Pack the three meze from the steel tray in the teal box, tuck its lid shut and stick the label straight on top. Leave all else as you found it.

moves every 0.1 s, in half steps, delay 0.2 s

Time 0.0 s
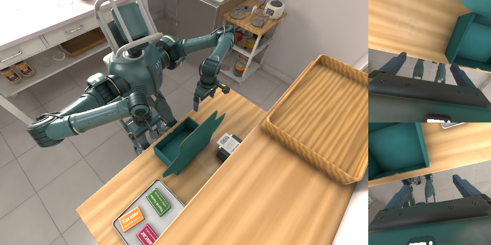C558 R465671340501600500431500428110e393630322 L526674388500600499431500428110e553630457

hold
R500496500 L500496500
R500488500e500488500 L500488500e500488500
R500476500e500474500 L500476500e500474500
R500466500e500464500 L500466500e500464500
R500456500e500460500 L500456500e500460500
R500448500e502456501 L500448500e498456499
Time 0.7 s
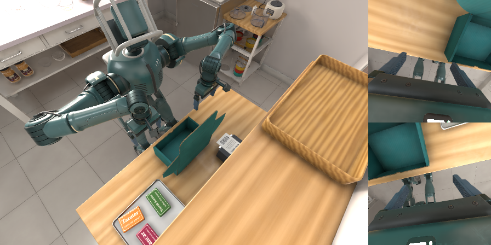C558 R465667340501600500431500428110e393627322 L526670388500600499431500428110e553628457

R500452500e502456501 L500452500e498456499
R500458500e500458500 L500458500e500458500
R500460500e500458500 L500460500e500458500
R500460500e500458500 L500460500e500458500
R500458500e500458500 L500458500e500458500
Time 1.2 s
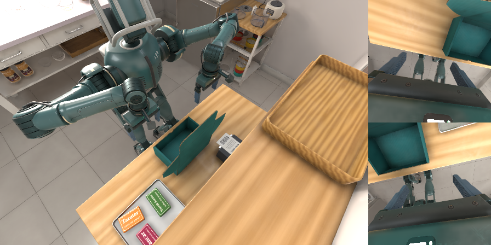C558 R465654340501600500431500428110e394616322 L526657388500600500431500428110e553616457

R500458500e500458500 L500458500e500458500
R500458500e500458500 L500458500e500458500
R500458500e500458500 L500458500e500458500
R500460500e500458500 L500460500e500460500
R500460500e500460500 L500460500e500460500
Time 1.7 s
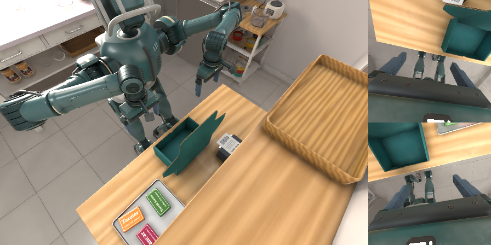C558 R465642340501600500431500428110e393604322 L526646388500600500431500428110e553605457

R500460500e500460500 L500460500e500460500
R500460500e500460500 L500460500e500460500
R500462500e500460500 L500462500e500460500
R500462500e500460500 L500462500e500460500
R500468500e499464497 L500468500e502462501
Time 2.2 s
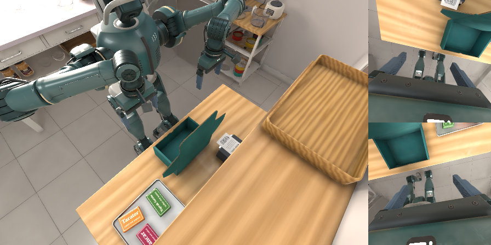C558 R465631340501600500431500428110e393593322 L526635388500600499431500428110e553593457

R500480500e499472497 L500480500e503472499
R500492500 L500492500
hold
hold
hold
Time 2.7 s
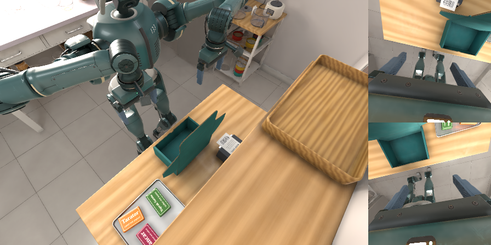C558 R465626340501600500431500428110e393585322 L526629388500600499431500428110e553585457

hold
hold
B495496500
B485488500
B475479500
B469474501
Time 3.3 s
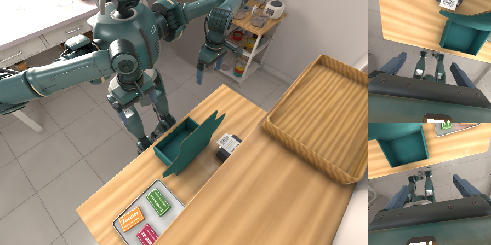C558 R464626340500600500431500428110e393585322 L525629388500600500431499428110e552586458

B468473501
B472476501
B481484500
B492493500
hold
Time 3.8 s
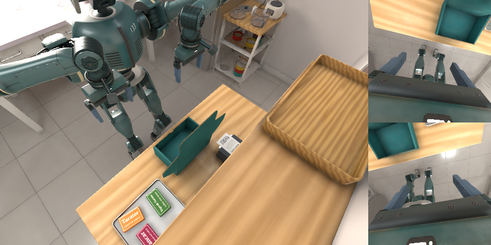C558 R443626341501600500431501428110e373585323 L504629390500600499431500428110e533586459

L507502499
hold
hold
hold
hold
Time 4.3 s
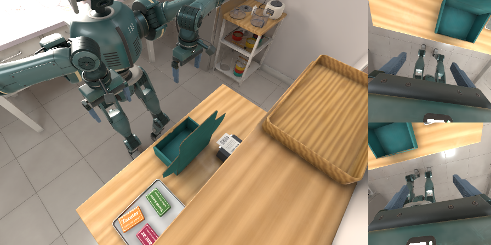C558 R443626341501600500431500428110e371585323 L504629390500600500431500428110e530586459

R509500512506508497460 L488500498498494512460
R518498529516518493500 L471500495493488526460
R532494550530532487500 L454496493488476546460
R542488569543542485500 L440488489486466563460
R548480577551550487500e501504498 L435472485487460573460
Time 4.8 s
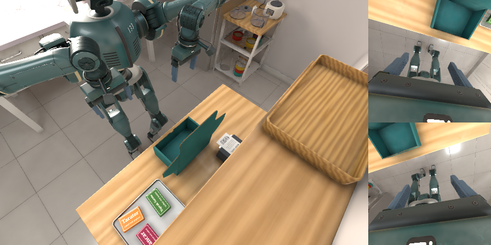C558 R445625346505600508425509435095e371585323 L499629389487599495436488424094e531587460

R552470579556556490500e500500500 L439456482489458577460
R554460576560558495500 L451440482495456579460
R552454570564560499500 L465428481498454581460e514542545
R553448561569558504500 L484422480502454579500e510536547
R550440553573556509500 L498416478506456579500e508536543
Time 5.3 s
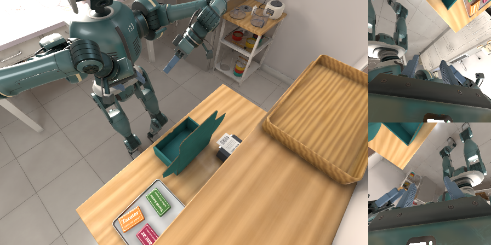C558 R458618366527584548407535490070e372586322 L484617384433568470492454412049e537600470

R549436539575554514500 L516414479508458580500e505536544
R549434527574552519500 L534414480510458581500
R546434516575548521500 L551418483514460581500
R544434506576546524500e497508496 L563424485517462580500
R545440493577542527500e497504498 L578434486517464580500
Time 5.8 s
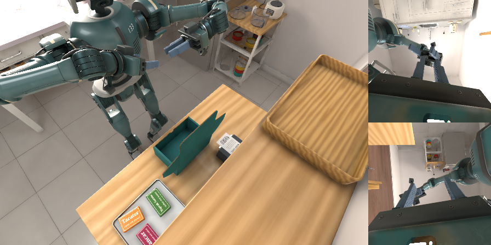C558 R472601378550546573416506554070e372589321 L488595379421513440557480420023e539609482

R545442481577540527500 L592444487517462580500
R544450470577538527500 L609458490516460578500
R544454458577536527500 L620474494515458572500
R546464438577538522500 L635494500512450561500
R549476420571542517500 L644510509509444549500
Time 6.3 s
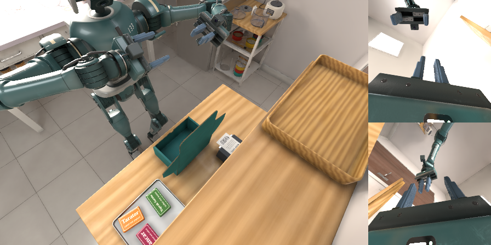C558 R484586373571509569447442562070e372591320 L513579376453474415573542447023e537616493

R548492401560548511500 L642522520509440537500
R545502386550552505500 L644532530510438531500
R534516377537554503500 L637540542510440531500
R525530369533556502500 L631548552510440535500
R511542369537556503500 L616558558508446548500
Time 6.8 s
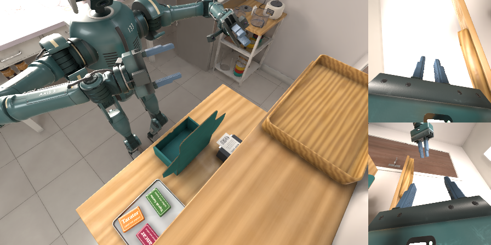C558 R497582348594487532477408532070e372599317 L551584381515474405566575490023e534619505

R501556370547554506500 L603568562505452560500
R492568379561548506500 L581582564501458572500
R483578390571544505500 L562592565498460581500
R476588407578542504500 L541598562497462583500
R471596420581540502500 L523604561497462583500
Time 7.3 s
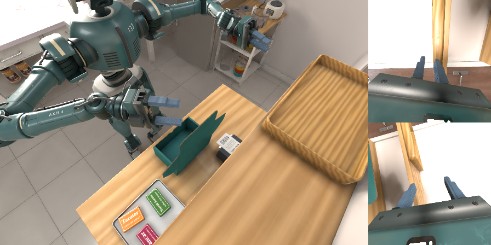C558 R498597314597492479491401495070e371614315 L578603398562502422515598514023e530620512

R465602435581538502500 L503608561500462582500
R459610443581540502500 L486610563503462582500
R451616452580544501500 L466608566507460582500
R444622462580546501500 L450602566512460582500
R435624473577550502500 L435592560514466577500
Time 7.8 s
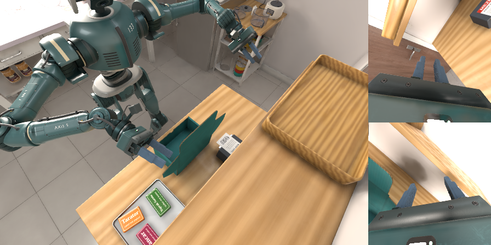C558 R489625294583524450478430432070e370624315 L580632415565553446438579504023e528620516

R429624483573552504500e488514505 L428580542517474569500
R422626496571556508500e484512505 L436566503517494555500
R421620502566556509500e488512505 L452550459512516541500
R439614507554548510500 L468540422507534529500
R465604506541538509500 L478534401503544520500
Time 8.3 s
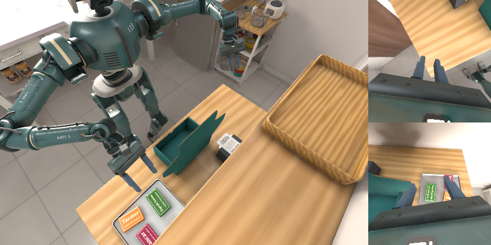C558 R472655289558560445445479419070e366629316 L564652425532588466405532493023e528621515

R504592497527524506500 L481532391500548516500
R535576490512512502500 L482532392498548515500
R540556490 L481532394498550515500
R530534491 L482530396498550515500
R516516495 L482526401498546515500e501510379
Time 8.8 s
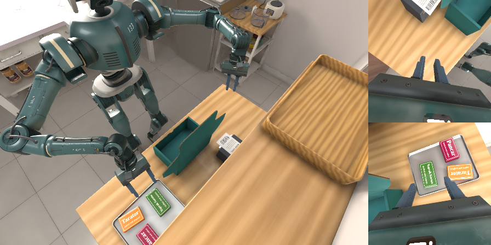C558 R468684289538581455423500436070e371636316 L557663397495593463407510536023e538626491

R505504498 L483526411497542514500e493504386
R500498500500500500500 L490520432497532510500
R500498500 L494512458499520506500
L497504480499510502500
L499502493
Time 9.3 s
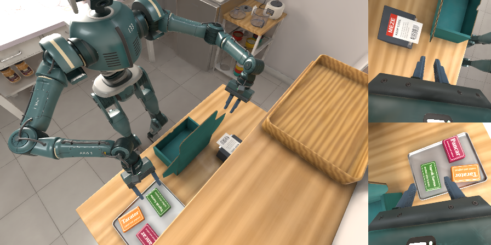C558 R471687288537581455423500436070e375639317 L553669374470590468427500568023e538629460

hold
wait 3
L503500499
hold
hold
hold
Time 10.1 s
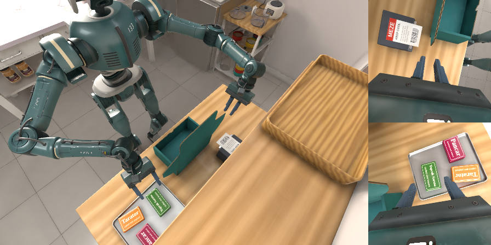C558 R471687288538581455423500436070e376639316 L553670372469590469428500570023e537629456

R503514495500498500500
R508530490
R513552484500496500500e515512502
R516566479500494500500 L502500501
R519564478500494500500
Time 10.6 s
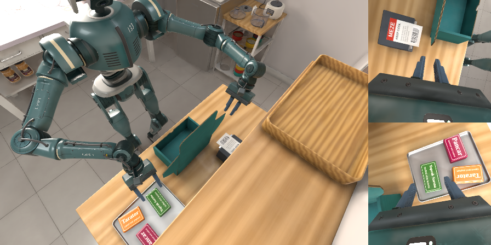C558 R473691287538581455424500435070e376640317 L553670372469590469428500570023e537629456

R517556482500496500496
R512540486
R508524490
R502510497500500500496
hold
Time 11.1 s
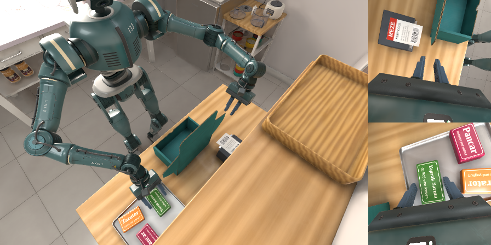C558 R477705282540581457426500432066e382645318 L554670372469590469428500570023e537629456

R500500500
R500500500500500500496
hold
R500500500500500500496
hold
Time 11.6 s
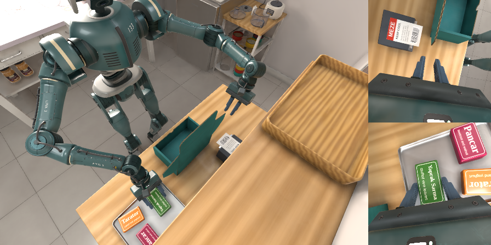C558 R477706281540581457426500432059e383646318 L554670372469590469428500570023e537629456

R500500500500500500496
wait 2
R500486500
R499470502
R496450511
R488440525
R479436550
